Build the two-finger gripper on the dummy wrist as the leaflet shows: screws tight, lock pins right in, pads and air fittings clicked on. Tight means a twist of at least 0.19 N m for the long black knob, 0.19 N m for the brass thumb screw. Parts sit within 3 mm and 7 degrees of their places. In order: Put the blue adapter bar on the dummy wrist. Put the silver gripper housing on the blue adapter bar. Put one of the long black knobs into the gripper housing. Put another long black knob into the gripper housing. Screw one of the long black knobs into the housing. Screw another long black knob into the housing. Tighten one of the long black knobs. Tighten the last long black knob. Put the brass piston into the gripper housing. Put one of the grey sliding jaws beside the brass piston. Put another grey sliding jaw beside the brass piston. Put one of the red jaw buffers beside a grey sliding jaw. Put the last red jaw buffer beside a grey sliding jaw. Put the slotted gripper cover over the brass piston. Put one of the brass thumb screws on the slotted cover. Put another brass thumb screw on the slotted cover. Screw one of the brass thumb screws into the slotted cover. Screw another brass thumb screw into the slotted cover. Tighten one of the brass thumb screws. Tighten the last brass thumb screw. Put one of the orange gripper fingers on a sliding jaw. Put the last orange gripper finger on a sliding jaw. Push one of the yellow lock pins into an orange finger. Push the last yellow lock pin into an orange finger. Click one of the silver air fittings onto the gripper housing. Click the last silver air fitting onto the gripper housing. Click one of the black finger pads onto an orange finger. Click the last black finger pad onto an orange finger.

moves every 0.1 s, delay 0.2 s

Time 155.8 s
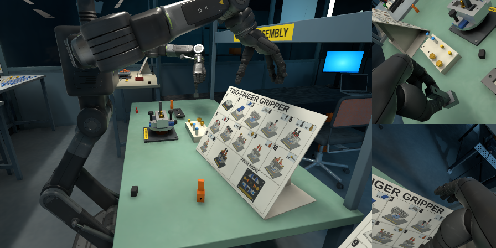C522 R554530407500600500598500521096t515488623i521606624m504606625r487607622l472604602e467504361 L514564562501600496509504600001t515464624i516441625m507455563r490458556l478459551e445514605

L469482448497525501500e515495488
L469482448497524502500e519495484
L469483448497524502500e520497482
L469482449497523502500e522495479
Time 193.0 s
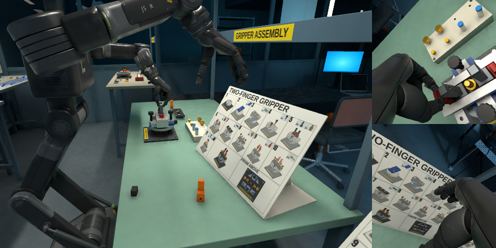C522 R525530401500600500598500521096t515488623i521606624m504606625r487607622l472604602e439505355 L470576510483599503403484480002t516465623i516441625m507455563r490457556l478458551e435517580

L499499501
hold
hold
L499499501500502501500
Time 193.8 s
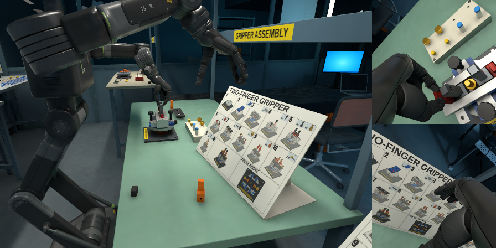C522 R525530401500600500598500521096t515488623i521606624m504606625r487607622l472604602e439505355 L470575510482598503403483482002t516466624i517441625m507455563r490457556l478458551e434517581

L498503501
hold
L499501501
L500500502
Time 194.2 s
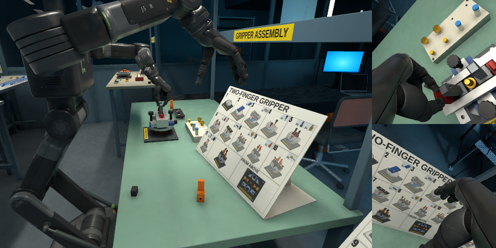C522 R525530401500600500598500521096t515488623i521606624m504606625r487607622l472604602e439505355 L470577510481598503403482483002t516466624i517441625m507455563r490457556l478458551e434517581

L501500503501500499500
L500501501505500497500
L498502498508500496500
L497501497507500496500
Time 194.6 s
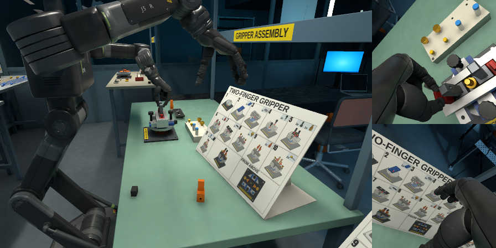C522 R525530401500600500598500521096t515488623i521606624m504606625r487607622l472604602e439505355 L470577510482598504403482483002t516466624i517441625m507455563r490457556l478458551e434517581

hold
hold
L499501501
hold
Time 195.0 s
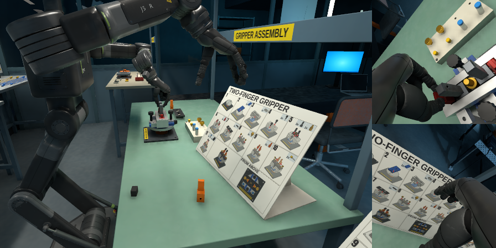C522 R525530401500600500598500521096t515488623i521606624m504606625r487607622l472604602e439505355 L470577510486598512402488482002t516466624i517442625m507455563r490457556l478458551e437517577

L500500502497500502500
L501498504493500504500
L501497504492500504500
L498498502495500502500
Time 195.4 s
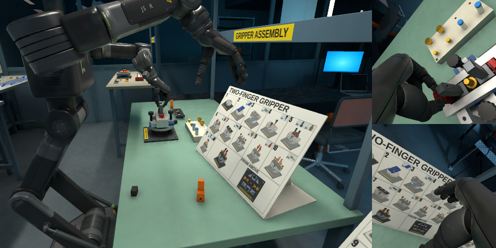C522 R525530401500600500598500521096t515488623i521606624m504606625r487607622l472604602e439505355 L470577510485598511402488482002t516466624i517442625m507455563r490457556l478458551e436517578

L496497499e500496501
L497494499
L499493499
hold
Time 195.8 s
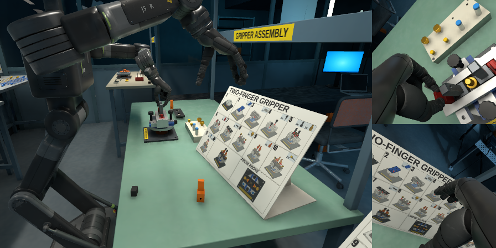C522 R525530401500600500598500521096t515488623i521606624m504606625r487607622l472604602e439505355 L470577510482598504403483483002t516466624i517442625m507455563r490457556l478458551e434517581

hold
L499499502
hold
hold
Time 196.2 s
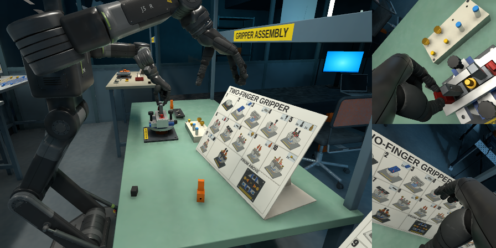C522 R525530401500600500598500521096t515488623i521606624m504606625r487607622l472604602e439505355 L470575510482598504403483483002t516466624i517442625m507455563r490457556l478458551e434516581

hold
L498499500
hold
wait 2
L499499501501500499500
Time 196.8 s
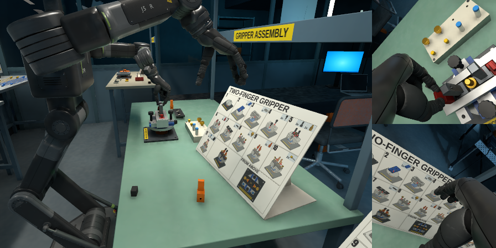C522 R525530401500600500598500521096t515488623i521606624m504606625r487607622l472604602e439505355 L470575510482598504403483483002t516466624i517442625m507455563r490457556l478458551e434516581

L499499500503499498500
L499500500
L499502500
L499503501
L499503501
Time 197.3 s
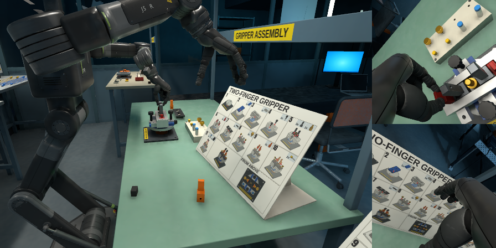C522 R525530401500600500598500521096t515488623i521606624m504606625r487607622l472604602e439505355 L470575510483598506403485482002t516466624i517442625m507455563r490457556l478458551e435516580

hold
hold
L500499502
L501500503
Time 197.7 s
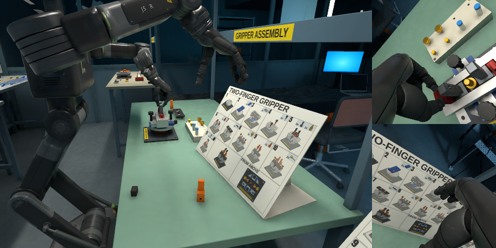C522 R525530401500600500598500521096t515488623i521606624m504606625r487607622l472604602e439505355 L470577510483598506403485482002t516466624i517442625m507455563r490457556l478458551e435517580

L500501501504500498500
L498502498508500496500
L497501497507500496500
L498501498
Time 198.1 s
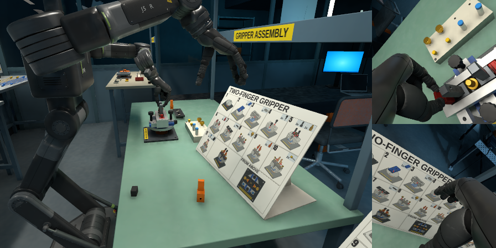C522 R525530401500600500598500521096t515488623i521606624m504606625r487607622l472604602e439505355 L470577510484598508403486481002t516466624i517442625m507455563r490457556l478458551e435517579

Lt502489497i501509497
hold
hold
L501499504496500502500
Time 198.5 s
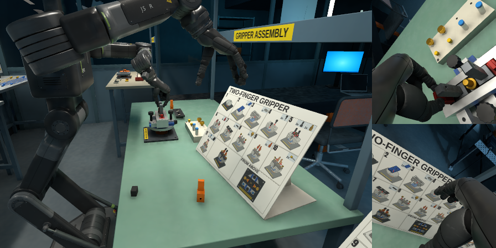C522 R525530401500600500598500521096t515488623i521606624m504606625r487607622l472604602e439505355 L470577509487598514402490481002t516466624i516442625m507455563r490457556l478458551e438516576

L501498505492500504500
L500498504493500504500
L498498500
L497495499
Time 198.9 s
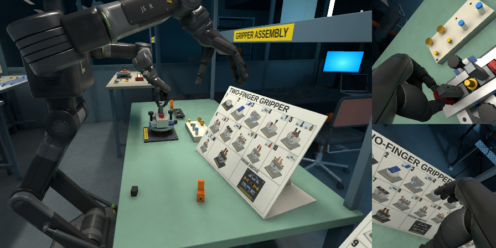C522 R525530401500600500598500521096t515488623i521606624m504606625r487607622l472604602e439505355 L470577510484598508403486482002t516466624i516441625m507455563r490457556l478458551e435517580

L497493499
L498494500
L499497501
hold
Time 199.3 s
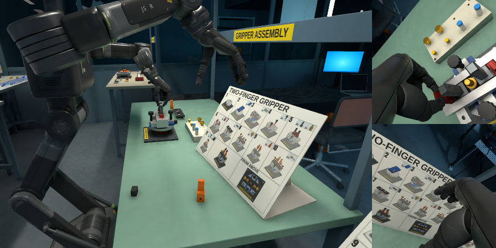C522 R525530401500600500598500521096t515488623i521606624m504606625r487607622l472604602e439505355 L470576510483598507403485482002t516465624i516441625m507455563r490457556l478458551e435516579

hold
hold
L498499501499501500500
L498499501499502501500
L498500501
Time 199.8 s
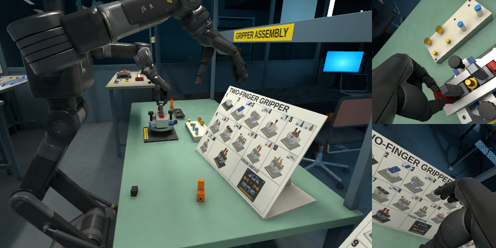C522 R525530401500600500598500521096t515488623i521606624m504606625r487607622l472604602e439505355 L470575510483598507403485482002t516465624i516441625m507455563r490457556l478458551e435516579

L498502501
L498503501
L499503500
L499502500
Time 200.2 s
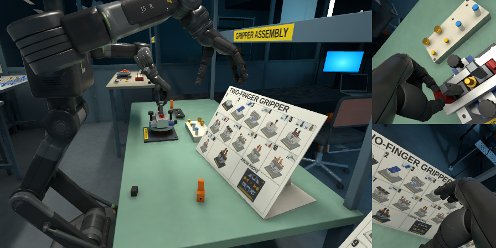C522 R525530401500600500598500521096t515488623i521606624m504606625r487607622l472604602e439505355 L469576510482598506403483484002t516465624i516441625m507455563r490457556l478458551e435516580

L499501501
L500500503
L501499503
L500500501504500498500
